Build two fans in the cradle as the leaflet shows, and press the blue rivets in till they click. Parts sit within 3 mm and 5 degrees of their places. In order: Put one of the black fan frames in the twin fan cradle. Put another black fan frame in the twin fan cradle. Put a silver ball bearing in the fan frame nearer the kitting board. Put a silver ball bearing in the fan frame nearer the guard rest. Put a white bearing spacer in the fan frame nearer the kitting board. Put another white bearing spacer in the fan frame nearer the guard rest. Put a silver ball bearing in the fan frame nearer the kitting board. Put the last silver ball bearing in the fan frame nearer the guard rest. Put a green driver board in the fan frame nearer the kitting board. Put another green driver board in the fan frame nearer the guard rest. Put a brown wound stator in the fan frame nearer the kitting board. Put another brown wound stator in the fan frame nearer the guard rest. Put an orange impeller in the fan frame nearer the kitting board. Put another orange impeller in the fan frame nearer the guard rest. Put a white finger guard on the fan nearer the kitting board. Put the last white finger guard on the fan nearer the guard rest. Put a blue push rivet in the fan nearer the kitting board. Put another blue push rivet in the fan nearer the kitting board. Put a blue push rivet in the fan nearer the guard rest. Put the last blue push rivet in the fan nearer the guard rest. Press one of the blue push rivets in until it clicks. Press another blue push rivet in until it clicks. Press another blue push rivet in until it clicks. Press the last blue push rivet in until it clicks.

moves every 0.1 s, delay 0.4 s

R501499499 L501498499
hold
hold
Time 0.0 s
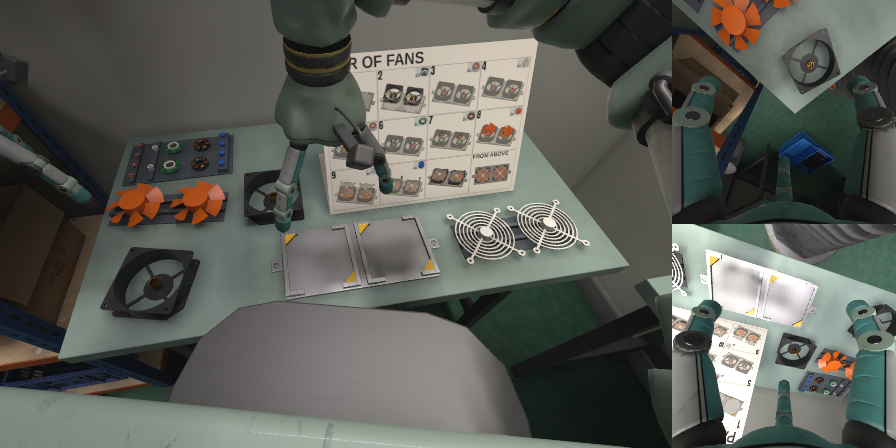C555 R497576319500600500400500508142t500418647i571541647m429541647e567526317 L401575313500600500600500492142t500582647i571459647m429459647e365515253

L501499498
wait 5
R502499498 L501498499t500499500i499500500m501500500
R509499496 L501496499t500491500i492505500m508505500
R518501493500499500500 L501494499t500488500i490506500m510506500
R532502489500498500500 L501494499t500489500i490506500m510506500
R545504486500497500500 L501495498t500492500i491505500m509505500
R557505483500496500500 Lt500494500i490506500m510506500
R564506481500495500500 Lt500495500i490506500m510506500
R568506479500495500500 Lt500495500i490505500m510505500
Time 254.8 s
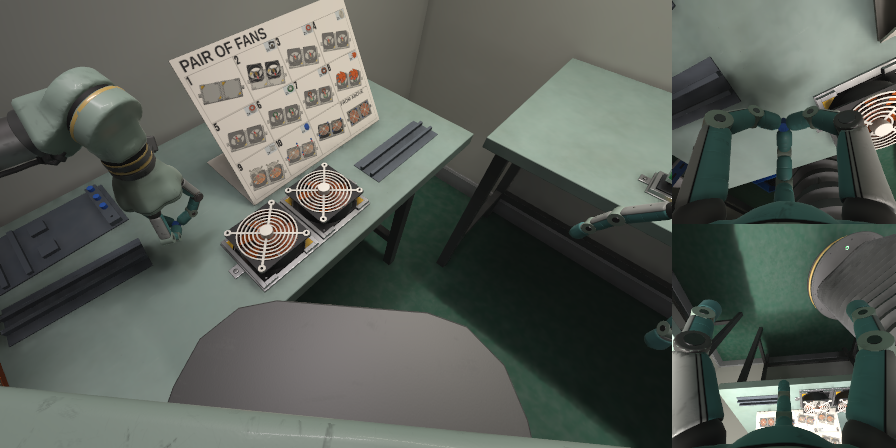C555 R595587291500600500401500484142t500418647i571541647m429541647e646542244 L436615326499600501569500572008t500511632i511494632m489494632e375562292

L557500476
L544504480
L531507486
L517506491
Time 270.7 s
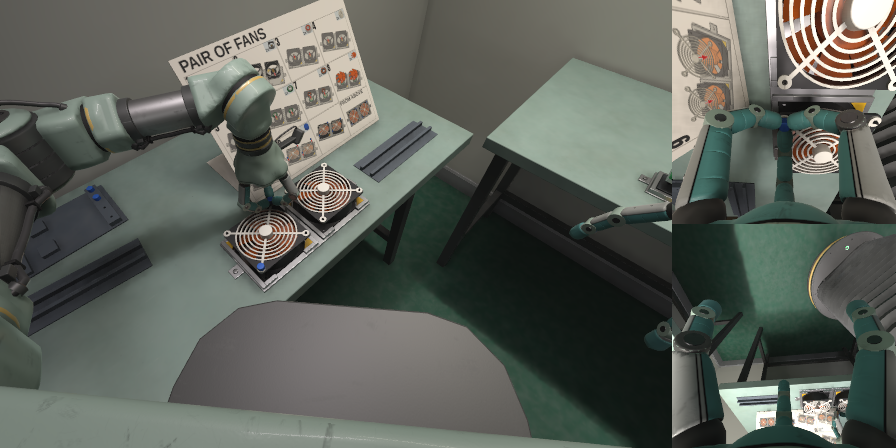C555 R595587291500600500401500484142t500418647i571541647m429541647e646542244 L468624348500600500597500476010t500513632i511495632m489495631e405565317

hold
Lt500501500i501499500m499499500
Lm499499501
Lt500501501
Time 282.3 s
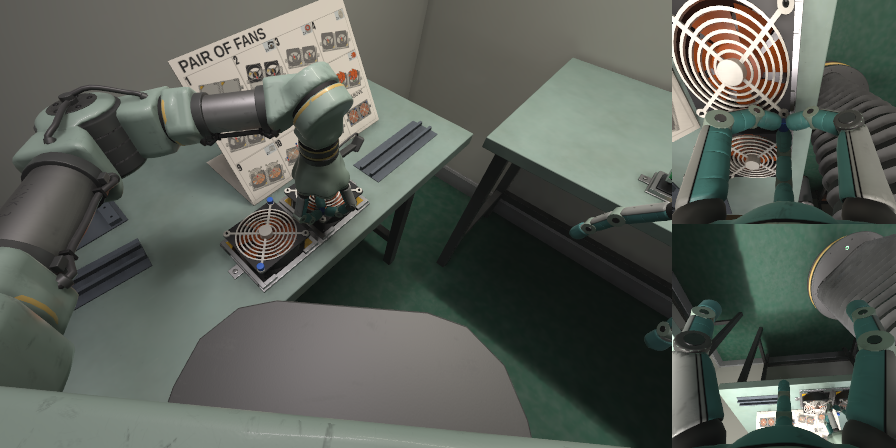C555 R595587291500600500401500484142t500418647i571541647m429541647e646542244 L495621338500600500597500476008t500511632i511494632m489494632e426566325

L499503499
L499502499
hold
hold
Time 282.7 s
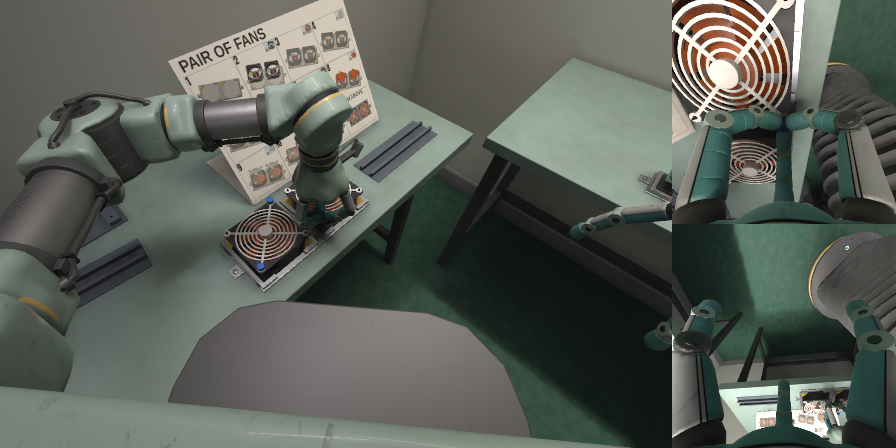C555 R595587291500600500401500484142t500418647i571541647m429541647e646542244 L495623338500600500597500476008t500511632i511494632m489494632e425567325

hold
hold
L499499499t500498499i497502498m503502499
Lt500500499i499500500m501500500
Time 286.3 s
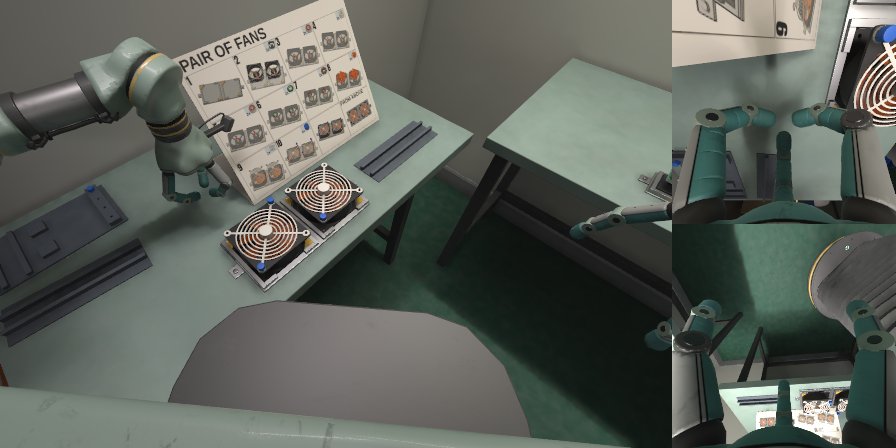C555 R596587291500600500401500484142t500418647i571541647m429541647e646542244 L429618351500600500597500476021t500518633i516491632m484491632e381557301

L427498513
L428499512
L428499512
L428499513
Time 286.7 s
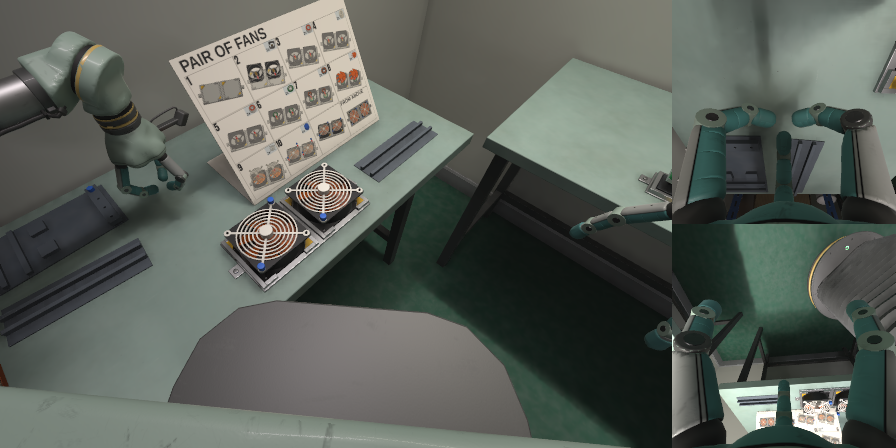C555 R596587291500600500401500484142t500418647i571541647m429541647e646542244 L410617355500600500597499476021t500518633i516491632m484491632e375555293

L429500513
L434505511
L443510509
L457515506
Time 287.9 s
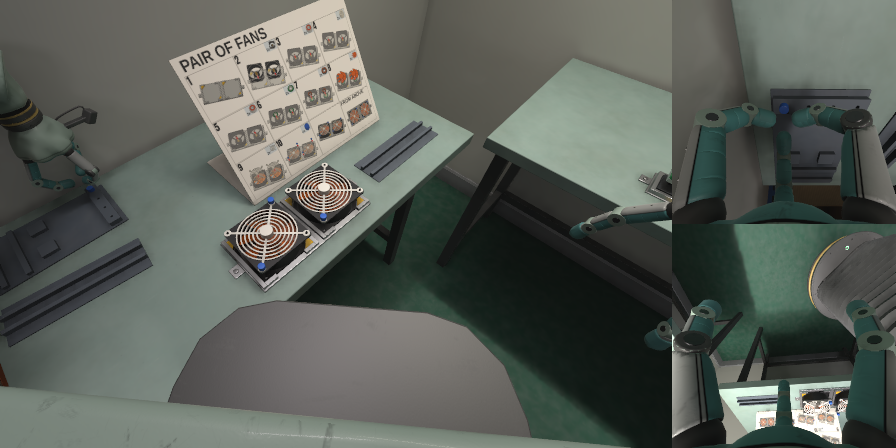C555 R596587291500600500401500484142t500418647i571541647m429541647e646542244 L366624363500600500597500476021t500518633i516491632m484491632e375556294

L502498499
hold
L502498499
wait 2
L501505499
L502511499
L502517499
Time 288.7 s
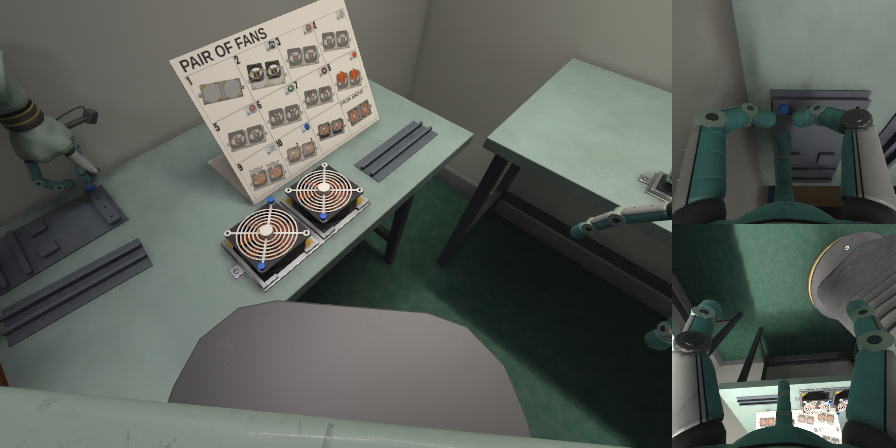C555 R596587291500600500401500484142t500418647i571541647m429541647e646542244 L366624363500600500597500476021t500518633i516491632m484491632e375556293

L501519499
L501517498
L500513499
hold
L500503499
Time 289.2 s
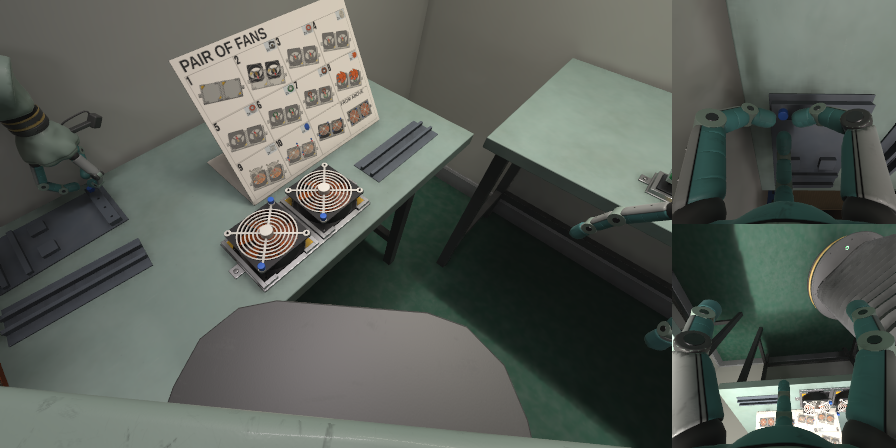C555 R596587291500600500401500484142t500418647i571541647m429541647e646542244 L367628363500600500597500476021t500518633i516491632m484491632e376558294

hold
hold
hold
hold
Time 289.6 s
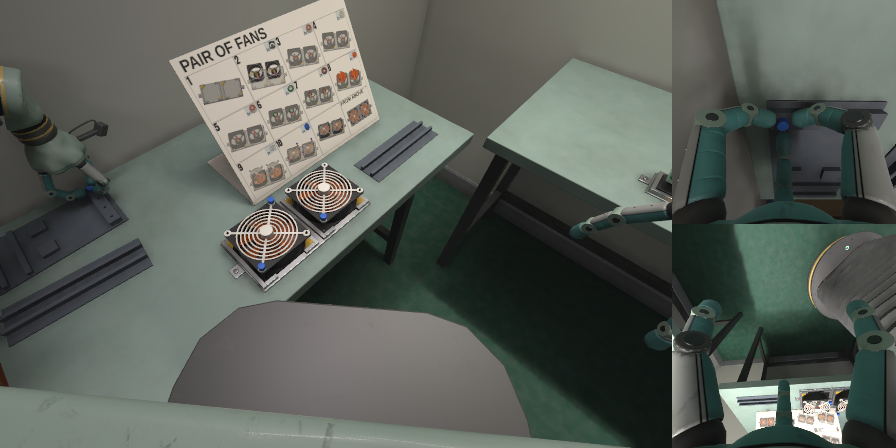C555 R596587291500600500401500484142t500418647i571541647m429541647e646542244 L367632363500600500597500476021t500518633i516491632m484491632e377560294

hold
L500499498t500501500
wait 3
L500499499t500496500i497502500m503502500
Lt500495500i496502500m504502500
Lm504502500
Lt500496501i496502501m500500499
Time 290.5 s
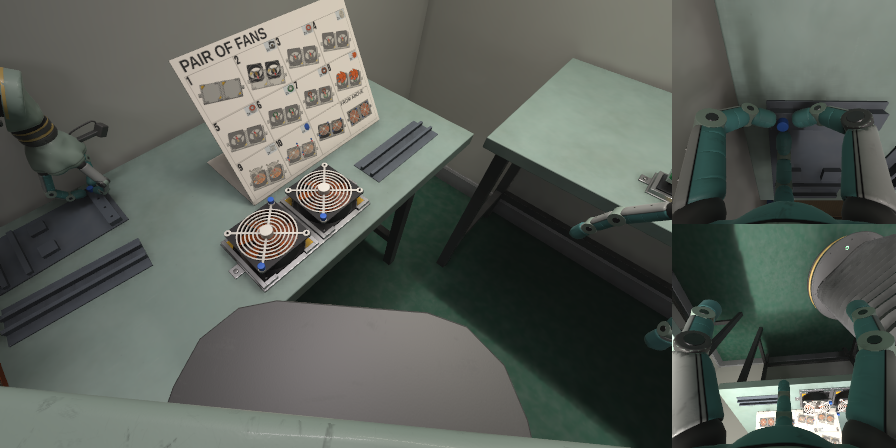C555 R596587291500600500401500484142t500418647i571541647m429541647e646542244 L366632363500600500597500476021t500519632i516491632m484491632e376560294

Lt500496501i496502501m499500500
Lt500501500i500500501m501501499
Lt500500498i498502497m504502498
Lt500498497i496504496m507504497
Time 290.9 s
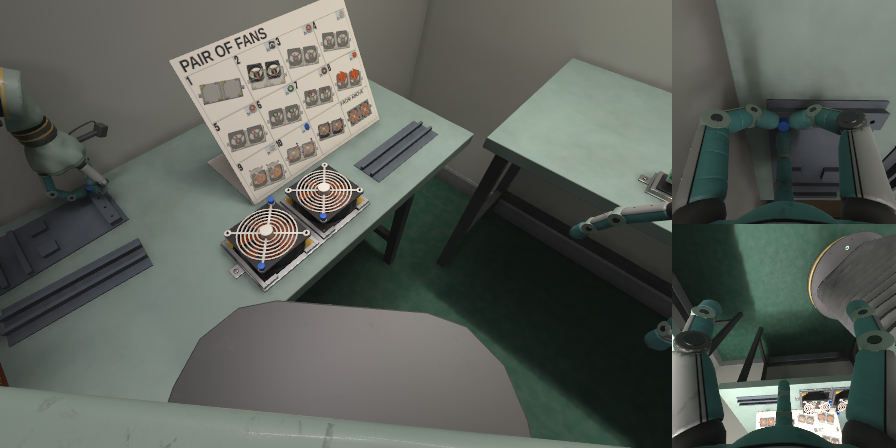C555 R596587291500600500401500484142t500418647i571541647m429541647e646542244 L366632363500600500597500476013t500513632i512493632m486492633e376560294

Li497503497m505503497
Lt500498499i498502499m503501499
Lm502501499
Li497502498
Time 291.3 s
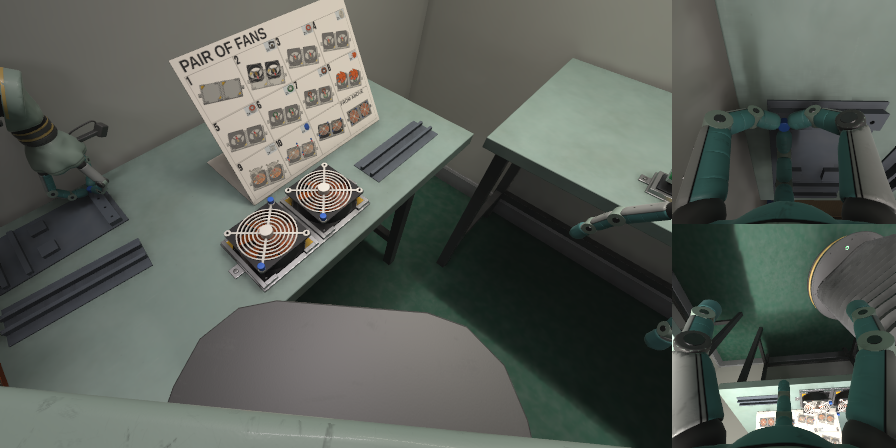C555 R596587291500600500401500484142t500418647i571541647m429541647e646542244 L366632363500600500597500476010t500513632i511494631m489493631e376560294

Lt500497499m503502498
hold
hold
L500497499t500497498
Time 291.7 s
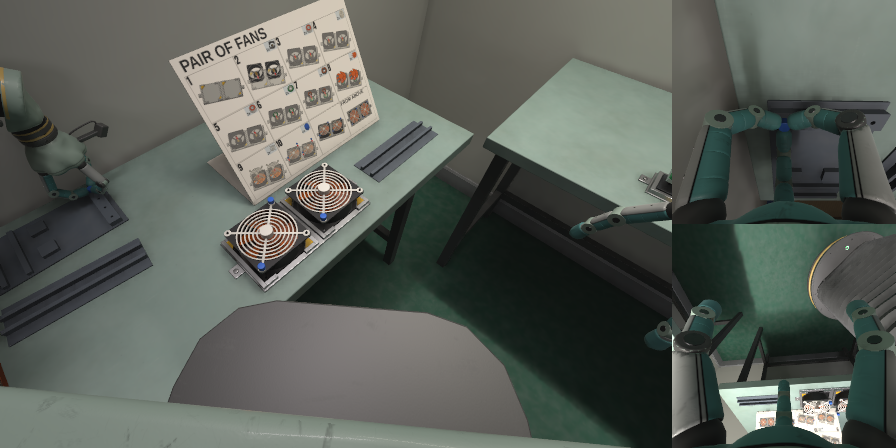C555 R596587291500600500401500484142t500418647i571541647m429541647e646542244 L366632363500600500597500476009t500513632i511494632m489494631e376560294

L500495499m503503497
L500488499i496503497
L501479498
L501465499
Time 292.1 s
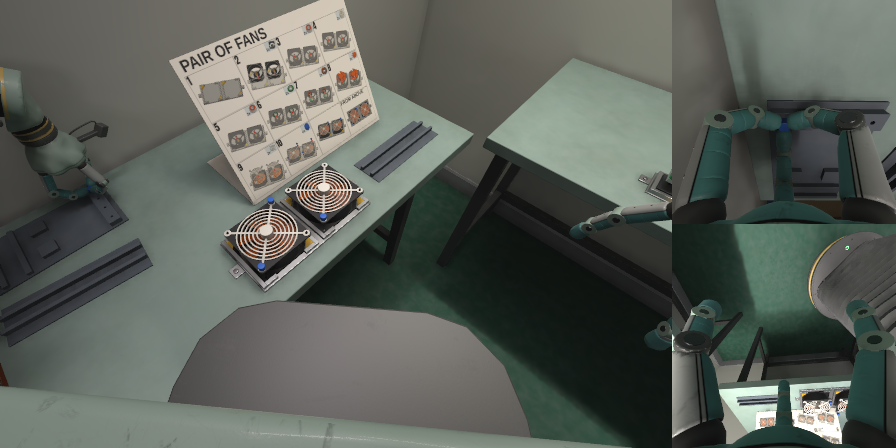C555 R596587291500600500401500484142t500418647i571541647m429541647e646542244 L366632363500600500597500476009t500513632i511494632m489494631e376560294

L502453498m504502498
L509445497
L520444495m504503498
L537455491m504503497
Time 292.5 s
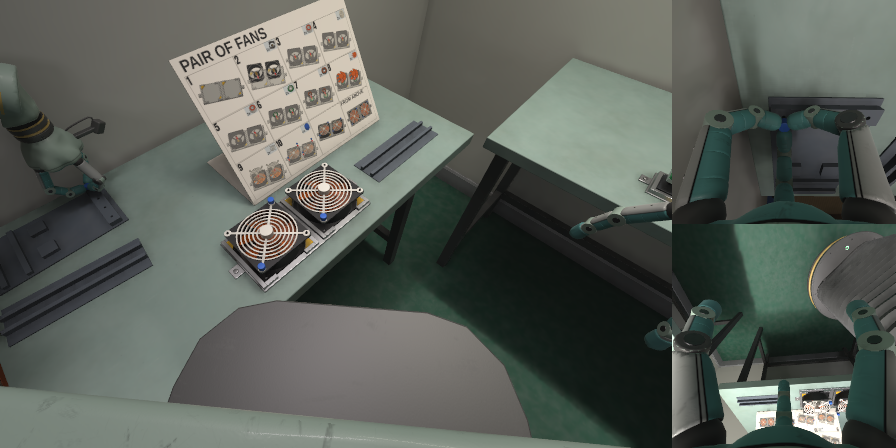C555 R596586291500600500401500484142t500418647i571541647m429541647e646542244 L366626363500600500597500476009t500513632i510494631m489494631e376558293

L553470487t500496498
L565485485
L570493484i496504497
L572497483
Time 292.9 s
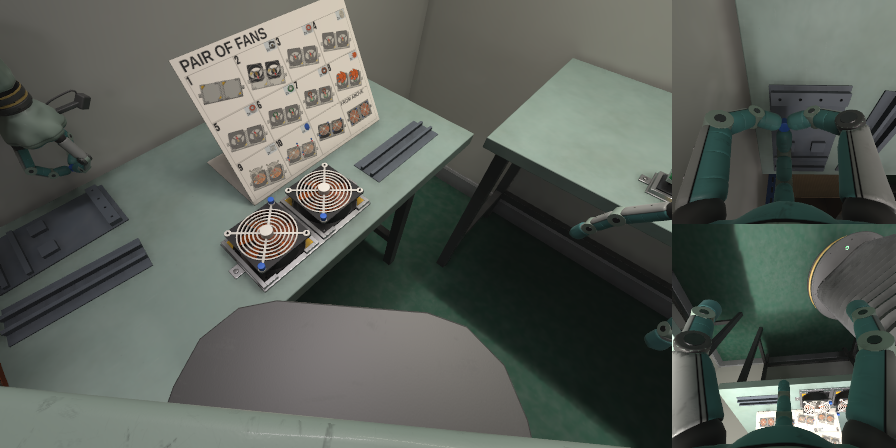C555 R596587291500600500401500484142t500418647i571541647m429541647e646542244 L373610362500600500597500476009t500513632i511494631m489494631e374550291

L572499483
Re500501502 L572499483e509508512
L572499484
L572498486
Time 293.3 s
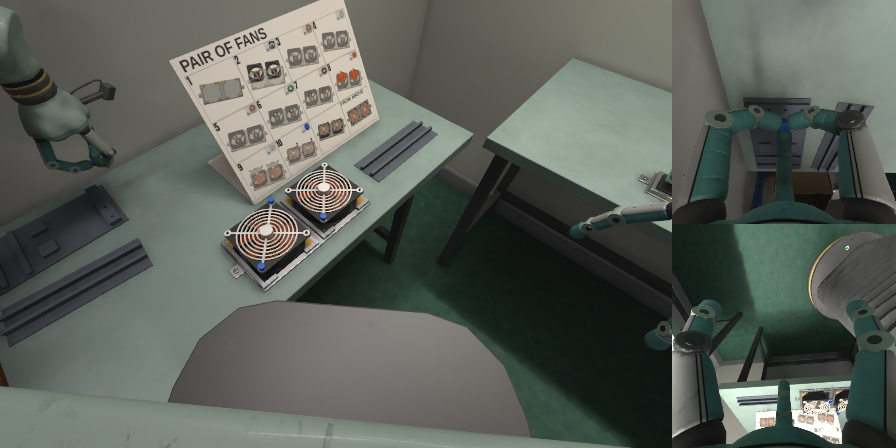C555 R596587291500600500401500484142t500418647i571541647m429541647e646542244 L391608358500600500597501476009t500512632i511494631m489494631e372549290

L572499488
L572498494
L573499499
L573499506
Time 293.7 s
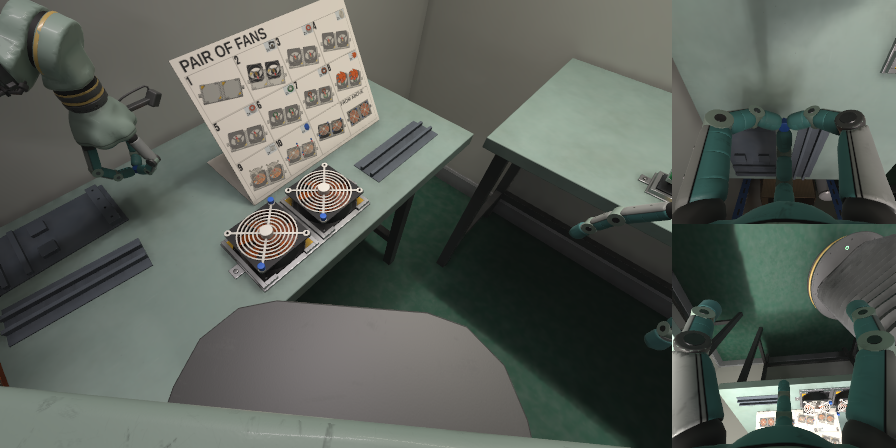C555 R596587291500600500401500484142t500418647i571541647m429541647e646542244 L415608353500600500597500476009t500512632i511495631m489494631e375551294

L572499511
L570499517
L569499521
L568498525
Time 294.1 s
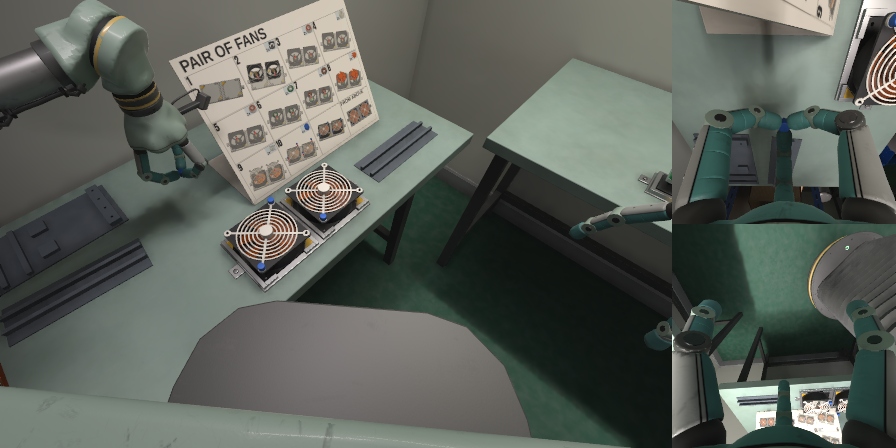C555 R595587291500600500401500484142t500418647i571541647m429541647e646542244 L434608353500600500597500476009t500512632i511495631m489494631e384553304

L568499526
L568498527
L567499526e569503528
L567501526
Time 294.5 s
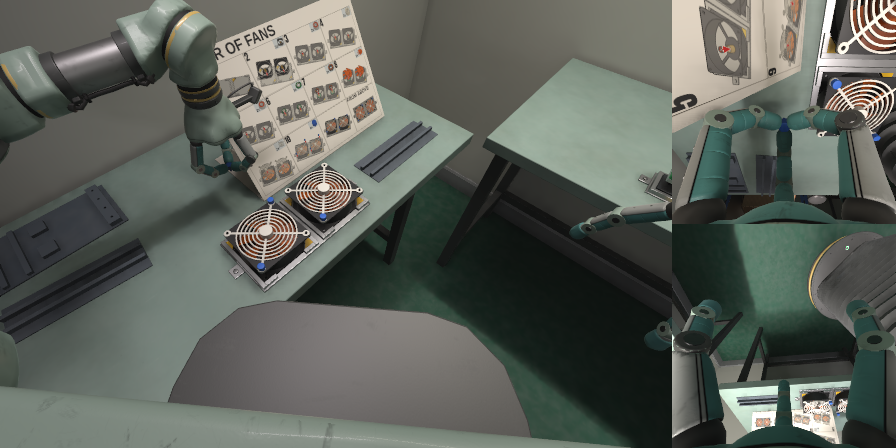C555 R595587291500600500401500484142t500418647i571541647m429541647e646542244 L456608359500600500597500476008t500512632i511495631m489494631e400553316

L565504525
L558513522
L548520519
L532525512
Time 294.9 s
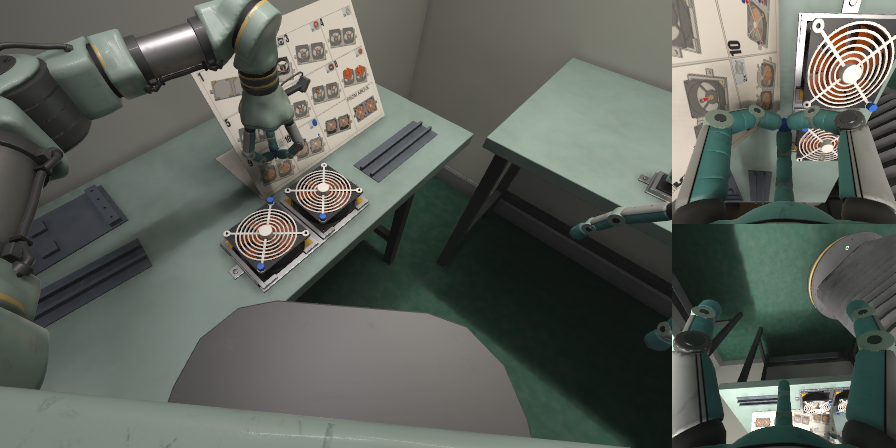C555 R595587291500600500401500484142t500418647i571541647m429541647e646542244 L479608368500600499597500476008t500512632i511495631m489494631e420553325

L517524507t500496497m503504498
L506517502
hold
L499503499
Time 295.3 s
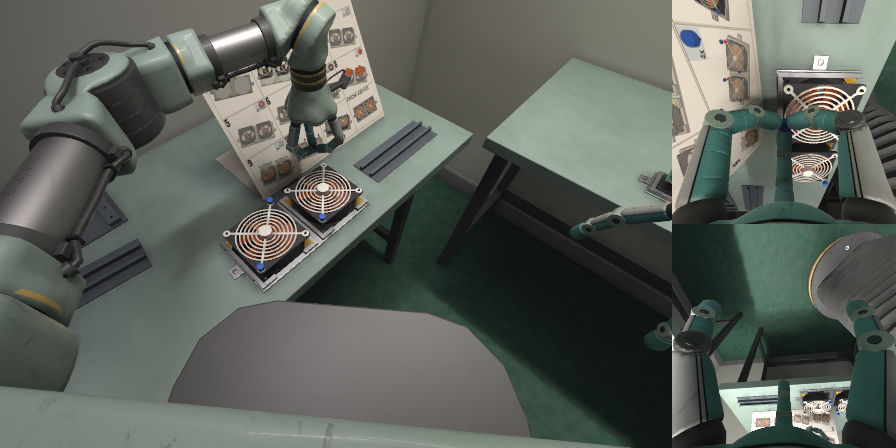C555 R595587291500600500401500484142t500418647i571541647m429541647e645542244 L493614374500600499597500476008t500512632i511495631m489494631e438555329

hold
hold
hold
hold
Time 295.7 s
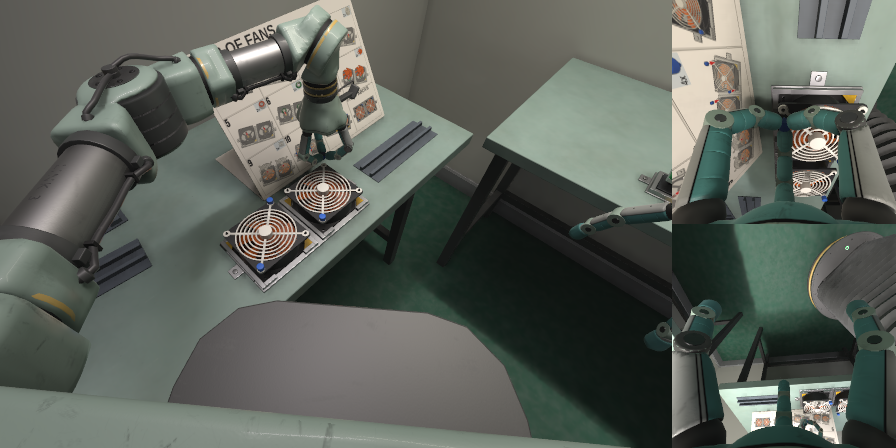C555 R595587291500600500401500484142t500418647i571541647m429541647e646542244 L494618375500600500597500476009t500513632i511495631m489495631e440558329

L498498499
hold
L498498499
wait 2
L499503500
L499507500
L499510500
L499510499
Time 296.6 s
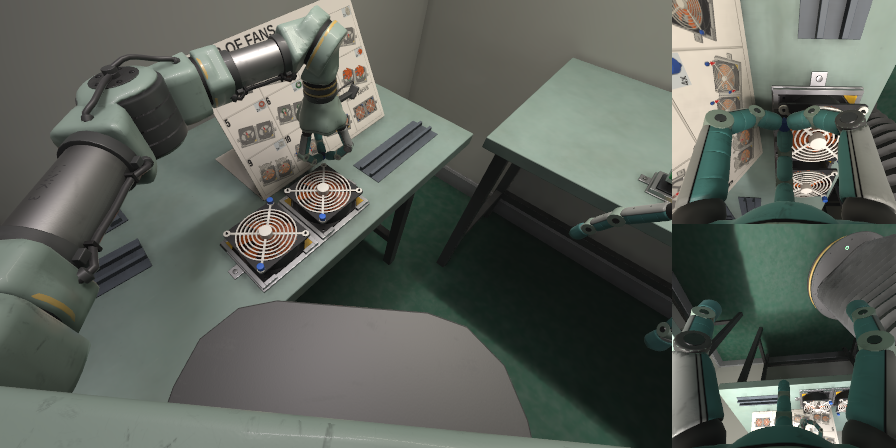C555 R595587291500600500401500484142t500418647i571541647m429541647e646542244 L494618375500600500597500476009t500513632i511495631m489495631e440558329

L499508499
L499506499
L499505499
L499504499
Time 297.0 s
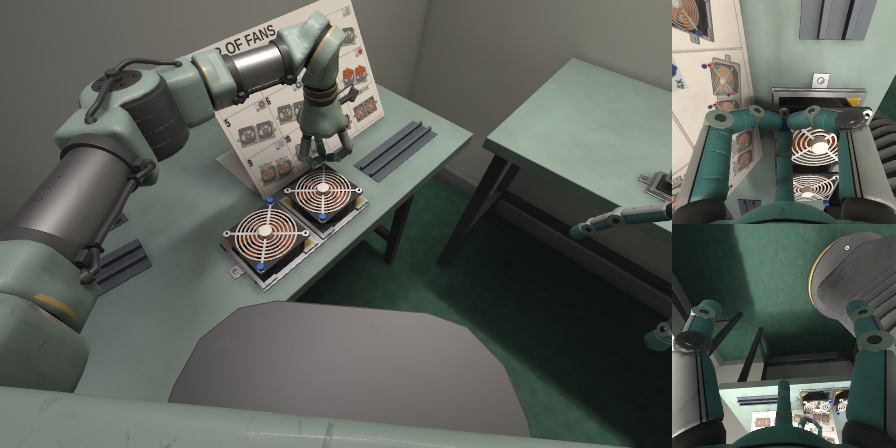C555 R595587291500600500401500484142t500418647i571541647m429541647e646542244 L494620375500600500597500476009t500513632i511495631m489495631e441560329

L499503499
L499502499
hold
hold
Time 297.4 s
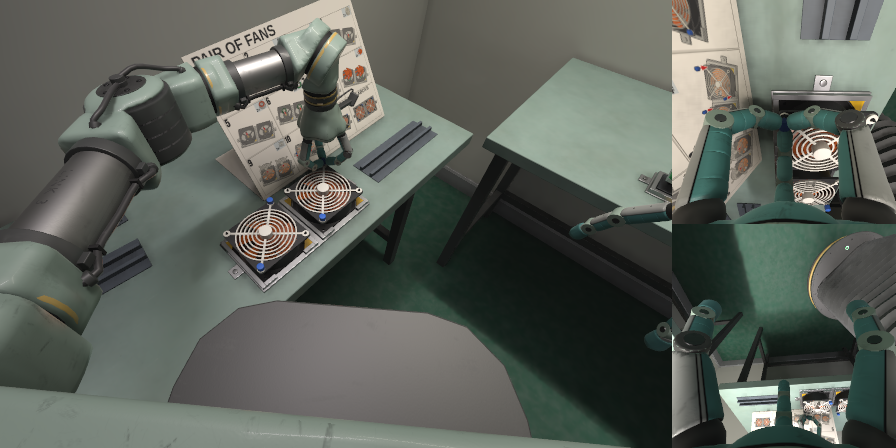C555 R595587291500600500401500484142t500418647i571541647m429541647e646542244 L494623375500600500597500476009t500513632i511495631m489495631e441561328

hold
hold
Lt500498499i498502499m502501499
Lt500499500i499500500m501500500
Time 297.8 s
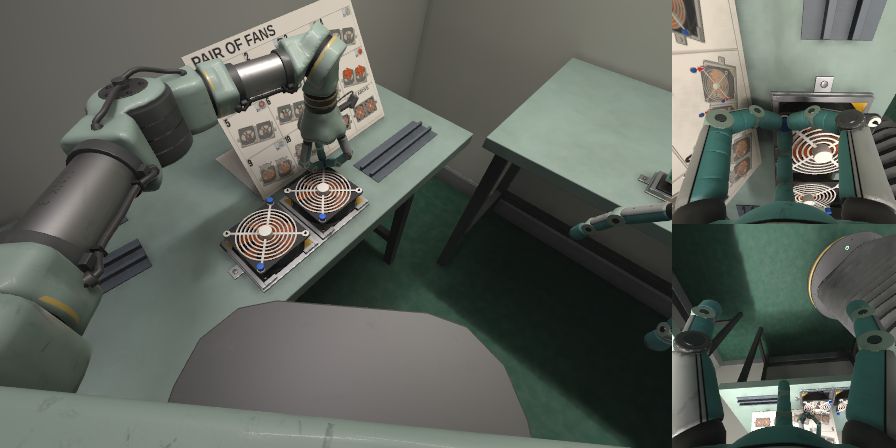C555 R595587291500600500401500484142t500418647i571541647m429541647e645542244 L494624375500600500597500476009t500513631i510495631m489495631e441562328

Lt500502500i501499500m499499500
Lt500502500i502499500m498499500
hold
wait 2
Lt500501500i501499500m499499500
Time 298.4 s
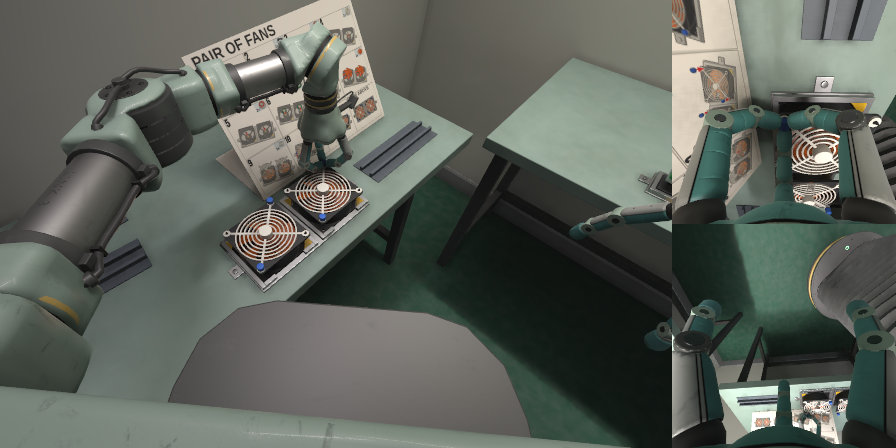C555 R595587291500600500401500484142t500418647i571541647m429541647e645542244 L494624375500600500597500476011t500514632i511494632m488494632e441562328

hold
Li501499501m499499501
hold
Lt500501501
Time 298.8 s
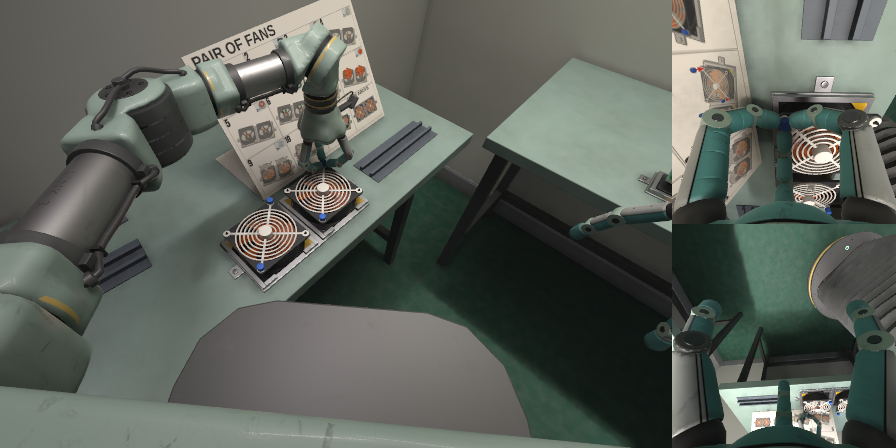C555 R595587291500600500401500484142t500418647i571541647m429541647e645542244 L494624375500600500597500476013t500515632i513493632m487493632e441562328

Li501499500m500499500
L499497499
L499494498
L499489498
L500484498
L500484498
L500488498
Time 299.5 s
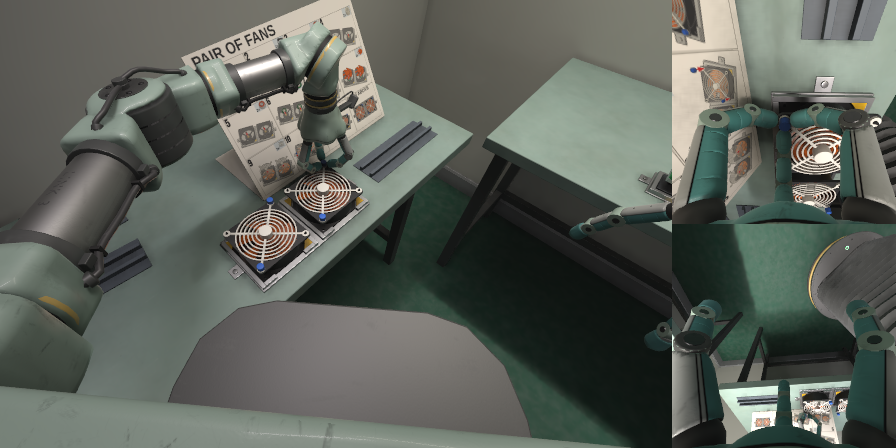C555 R595587291500600500401500484142t500418647i571541647m429541647e646542244 L494623375500600500597500476017t500517633i514492633m486492632e441561328

hold
hold
hold
L499498499
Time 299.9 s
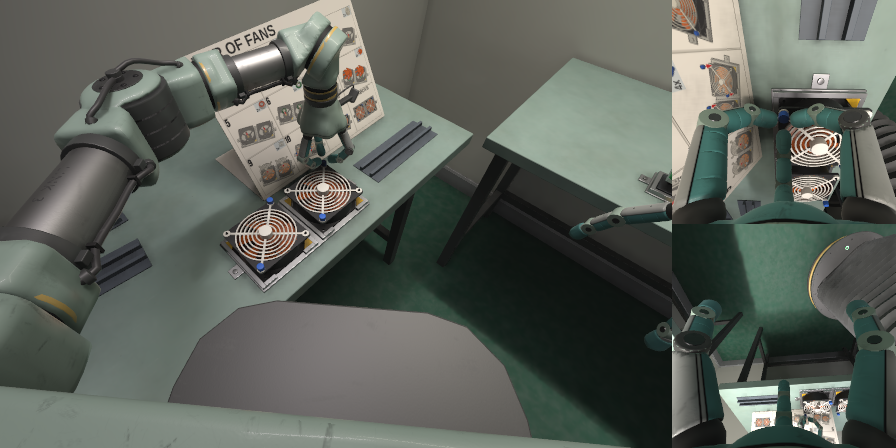C555 R595587291500600500401500484142t500418647i571541647m429541647e646542244 L494619375500600500597500476017t500517633i514492633m486492632e440559329

hold
Lt500495500i496503500m504503500
L499500499
L499501499t500495500i496502500
L499503499t500495500i495502500m504502500
L499503499t500495500i495502500m504502500
L499504499t500495500i496503500m504502500
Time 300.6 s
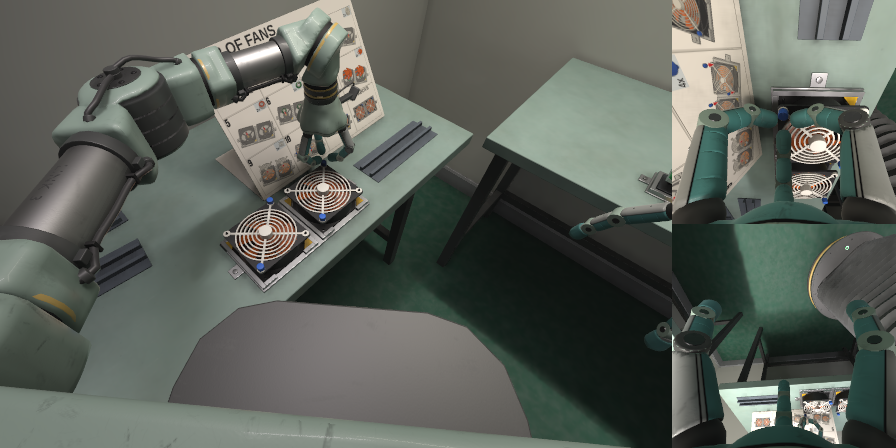C555 R595587291500600500401500484142t500418647i571541647m429541647e646542244 L494619375500600500597500476011t500513633i512493633m488493633e440558329

L499504499t500495500i495503500m504502500
L499505498t500498498i498502498m502501498
L499507498t500497498i496503497m504502498
L499509498t500496497i495503496m504503497
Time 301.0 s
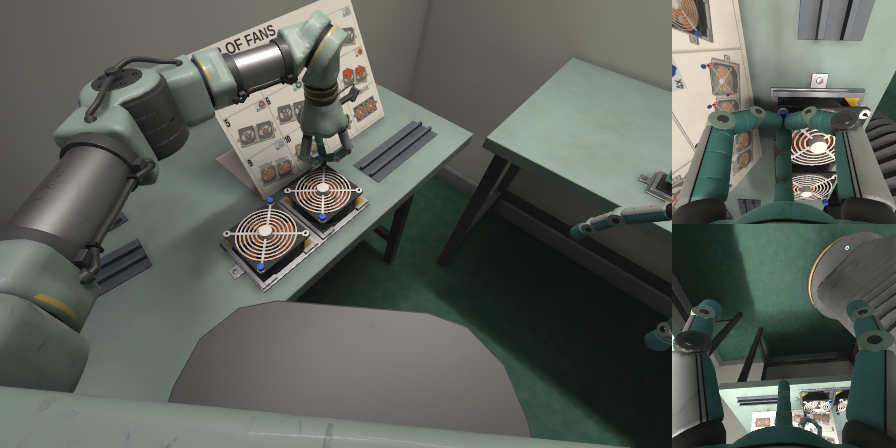C555 R595587291500600500401500484142t500418647i571541647m429541647e646542244 L494620375500600500597500476001t500508633i507495633m492495633e441559329

L498511499t500494496i492505494m507505495
L498515499t500488492i485509488m514509489
L498517499t500483487i479513480m520512481
L498517499
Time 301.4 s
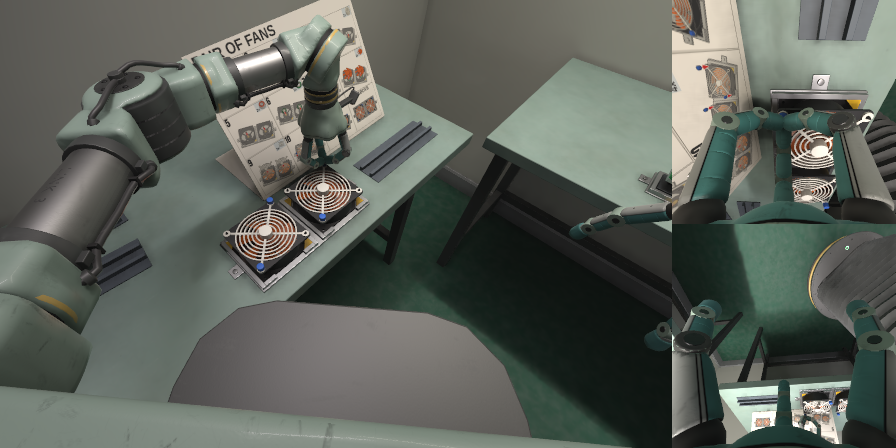C555 R595587291500600500401500484142t500418647i571541647m429541647e645542244 L495621375500600500597500476000t500507633i507496633m493496633e441560329

L498518498i480512482e504516498
Lt500485489e503515498
hold
hold
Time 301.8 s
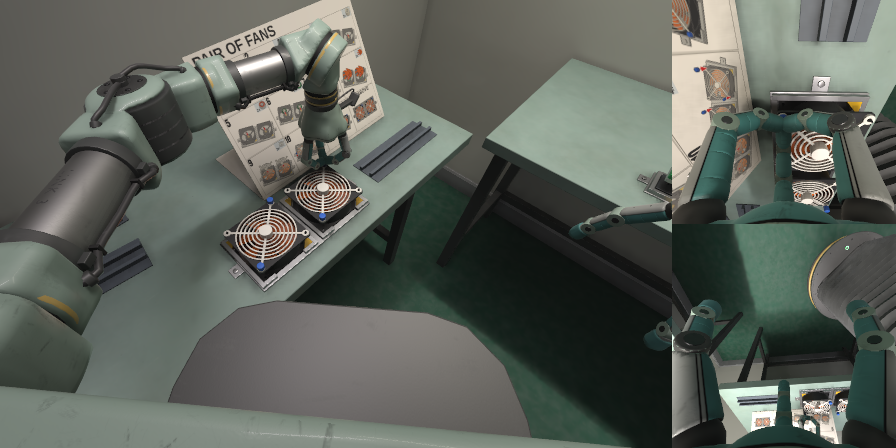C555 R595587291500600500401500484142t500418647i571541647m429541647e645542245 L495622376500600501597500476000t500505631i506496631m494496631e441561330

hold
hold
L497507498t500486491i482511485m517511485
L498498496t500493496i490507493m510506493
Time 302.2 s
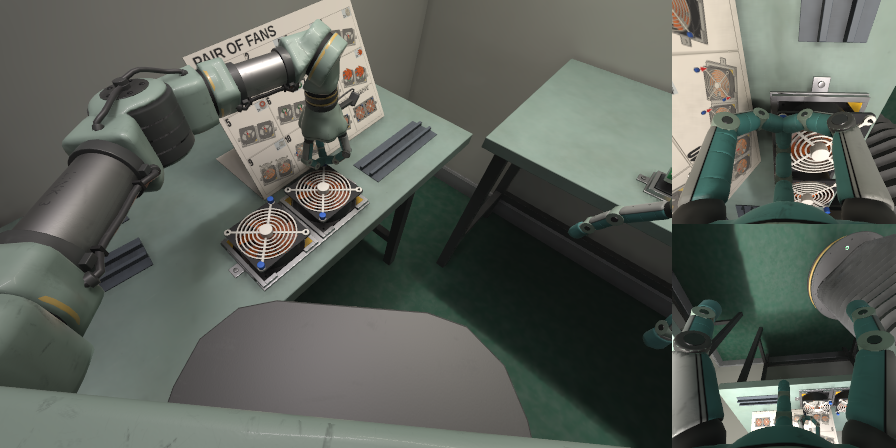C555 R595587292500600500401500484142t500418647i571541647m429541647e645542246 L495622377501600501597500476000t500505631i506496631m494496631e441562330

L498489486t500502500i499501499m501501499
L498482472t500505501i503499501m497499501
L499481454m497499501
L499484441
L500492433
L500497432e477513494
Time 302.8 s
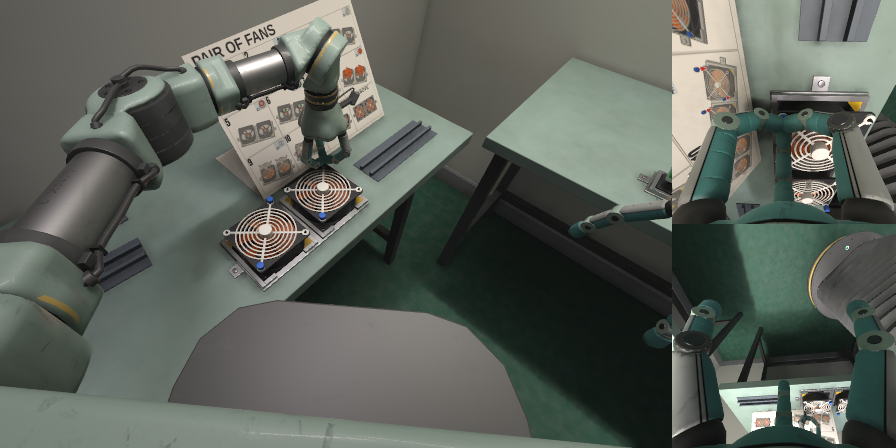C555 R595587291500600500401500484142t500418647i571541647m429541647e645542244 L495620372500600500597500476000t500508632i507496632m493496632e439560328

L500500437e483512495
L500501444e487514495
L499504457
L499507468
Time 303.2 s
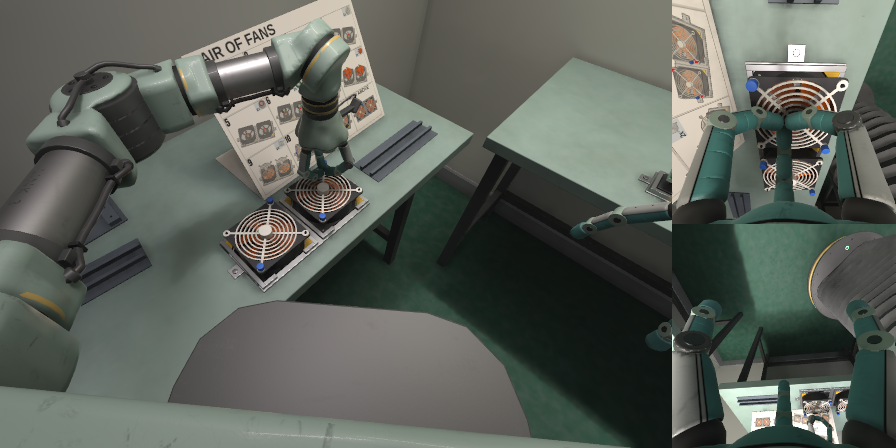C555 R595586291500600500401500484142t500418647i571541647m429541647e646542244 L495617357500600501597500476004t500510632i509495632m492495632e430560327

L499506481
hold
L499501497500500500500
hold
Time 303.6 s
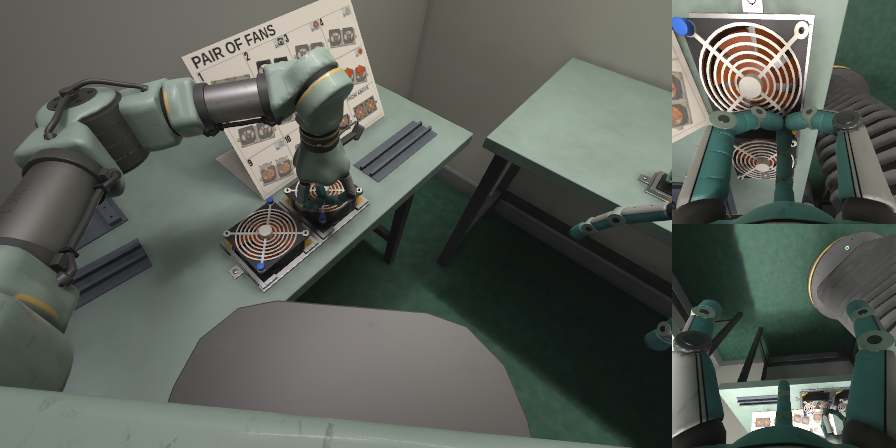C555 R595587291500600500401500484142t500418647i571541647m429541647e646542244 L495618341500600500597500476004t500510632i509495632m491495632e426565326

hold
L499499499
Lt500496500i497502500m503502500
L499501499t500495500i496502500m504502500
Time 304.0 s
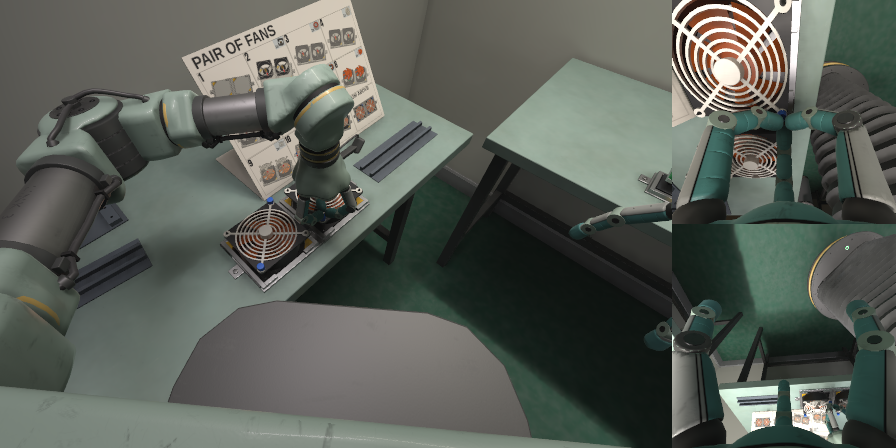C555 R595587291500600500401500484142t500418647i571541647m429541647e646542244 L495620338500600500597500476004t500510632i509495632m491495632e426566325

L499503499i496502500m504502500
L499505499t500499499i498501499m502501499
L499506499t500497498i496502497m504502497
L499508499
L499510499
L499513499t500494497i493504495m507504495
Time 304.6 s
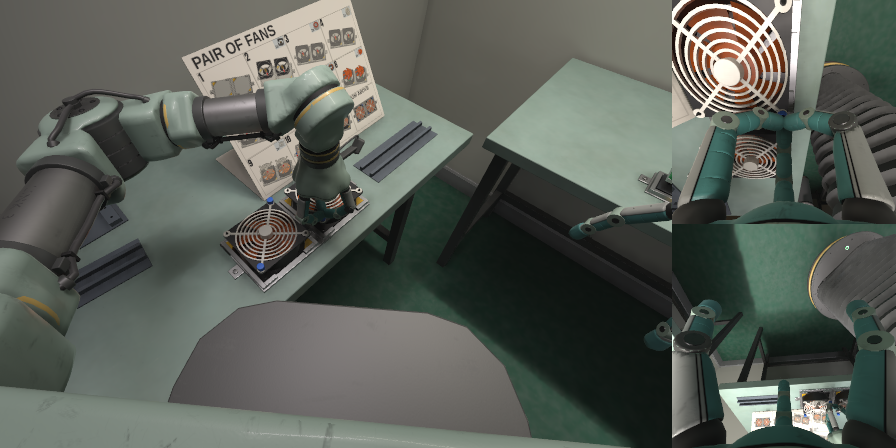C555 R595587291500600500401500484142t500418647i571541647m429541647e646542244 L495621338500600500597500476000t500508633i507496634m493496634e426566325

L499516499t500489492i486509488m515508488
L498517499t500484488i480512481m521512481
L498518499
hold
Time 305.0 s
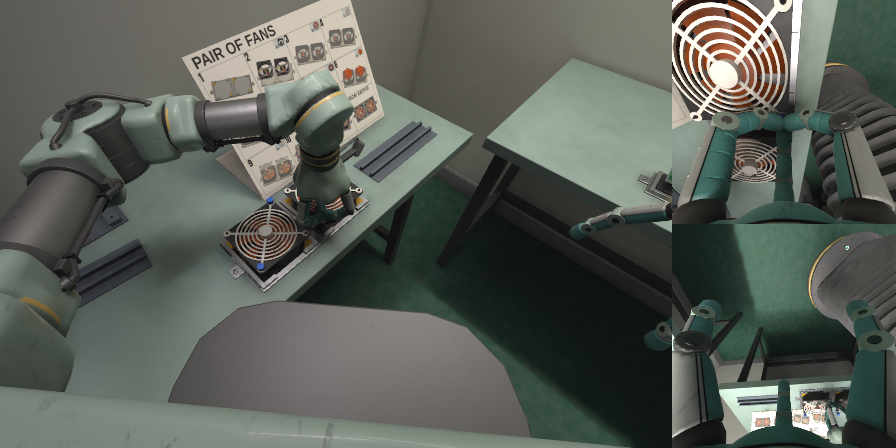C555 R595587291500600500401500484142t500418647i571541647m429541647e646542244 L495622338500600501597500476000t500507633i507496633m493496633e426567326

hold
Li481512484
hold
hold
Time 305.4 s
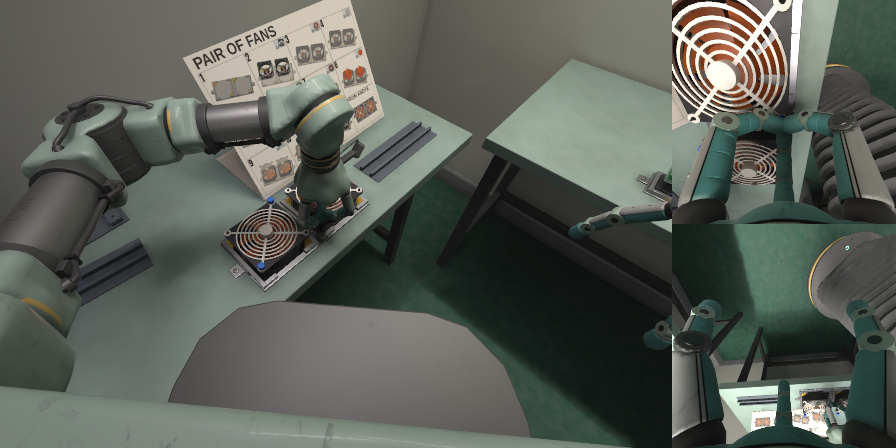C555 R595587291500600500401500484142t500418647i571541647m429541647e646542245 L496623339500600501597500476000t500505630i505496630m494496630e426568326

L498506499t500488492i483511486m518510486
L496496500t500494496i490507493m511506493
L485488504t500502501i500501500m501501500
L471481510t500504502i503499502m498498502
L455481515
L444485518e456488487
L442493519e455493484
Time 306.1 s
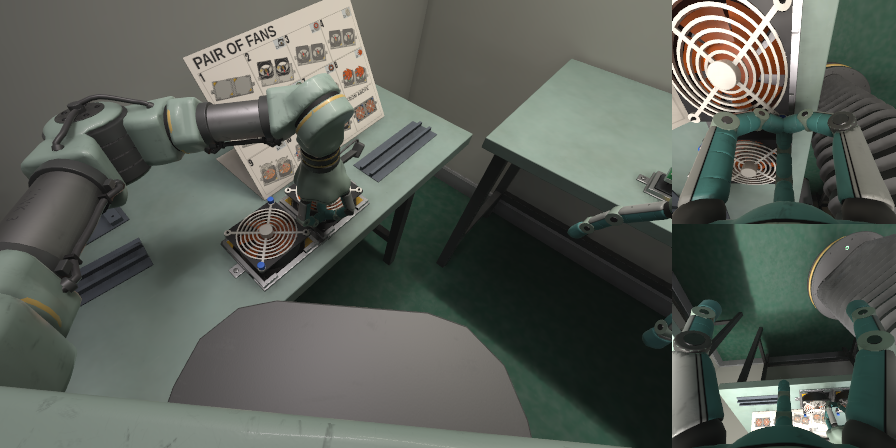C555 R595587291500600500401500484142t500418647i571541647m429541647e645542245 L495622339500600500597500476000t500507631i506496631m494497631e425567326

L445498519m499500500e461497484
L457503516
L469507512
L482507506
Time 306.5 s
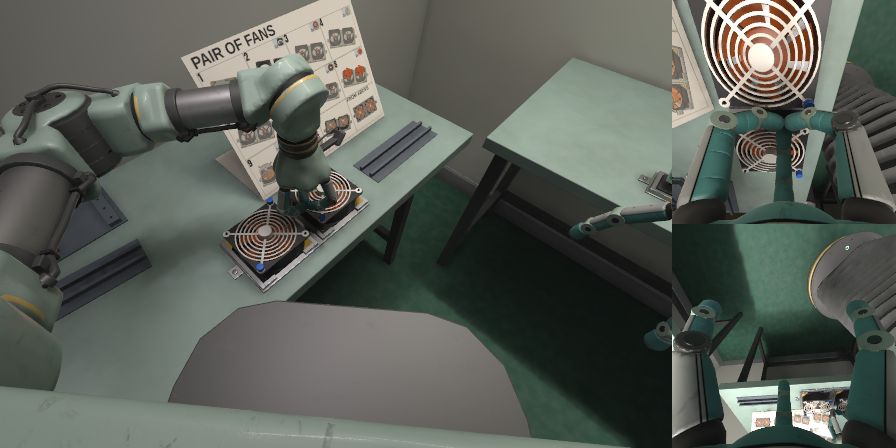C555 R595587291500600500401500484142t500418647i571541647m429541647e646542244 L483618343500600500597500476003t500509633i508495632m492495632e413562322

hold
hold
hold
hold
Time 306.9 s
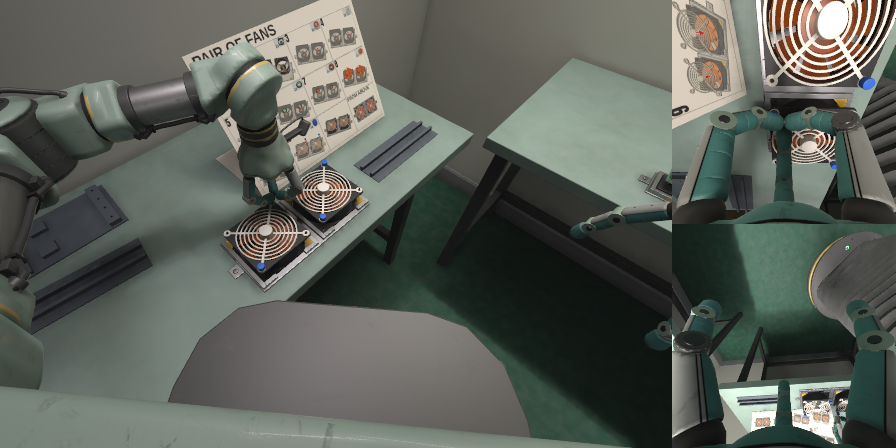C555 R595587291500600500401500484142t500418647i571541647m429541647e646542244 L470619348500600500597500476003t500510633i508495632m491495632e405562318

hold
L499501499t500496500i497502500m504502500
L500503499t500495500i496502500
L500506499t500495500i496502500m504502500
L500507499t500498498i497502498m503502498
L499509499t500496497i496503497m504503497
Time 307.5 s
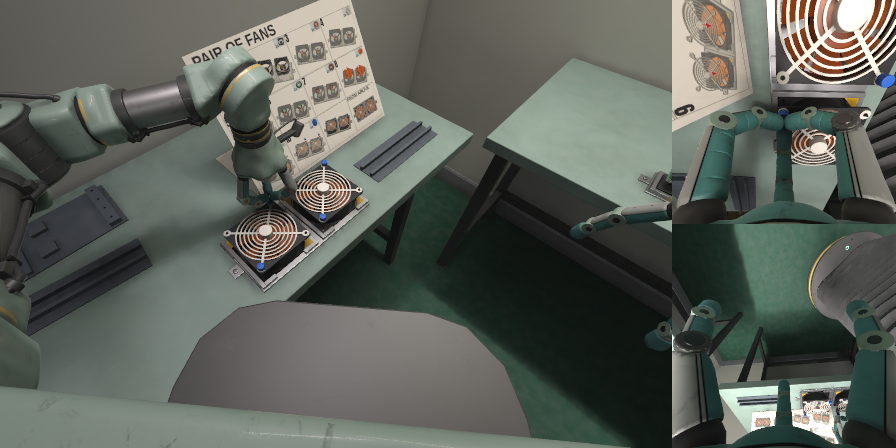C555 R595587291500600500401500484142t500418647i571541647m429541647e646542244 L468619348500600500597500476003t500510633i508495632m491495632e405563318

L499510499t500494496i492505494m508505494
L499513499t500488492i485509488m515509488
L498516499t500483487i479513480m521512480
L498518499i479513480m521512480
